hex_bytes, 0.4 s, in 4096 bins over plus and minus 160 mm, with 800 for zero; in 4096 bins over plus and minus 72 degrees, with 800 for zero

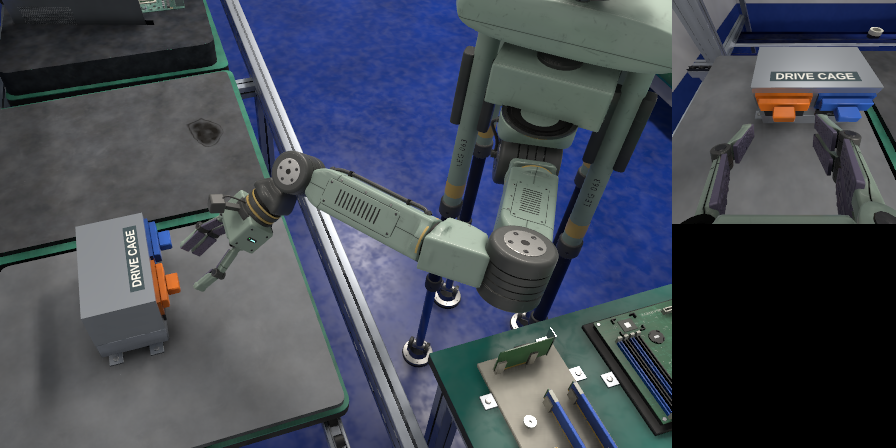R -230 855 673, -72 65 -23, -30 0 95, 75. Base. Camera 1783, 1 74 67, 100 -1 0

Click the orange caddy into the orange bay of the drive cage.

79A7FC55A7FB7F97F90B7800800800
